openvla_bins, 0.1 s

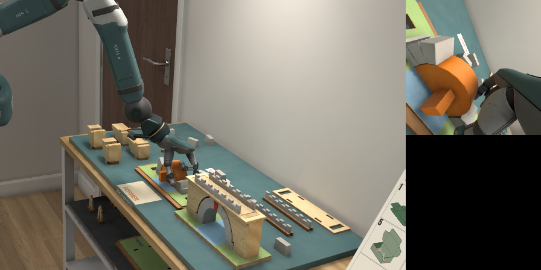R -52 123 1586, 16 99 -3, 86 -13 49, 37, tips 15 11 125, 15 83 126, 7 43 74. Base. Camera 732, 7 -94 -35

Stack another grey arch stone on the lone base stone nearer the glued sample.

125 115 131 132 129 128 102 128 128 128 128 128 128 128 128 128 128 128 128
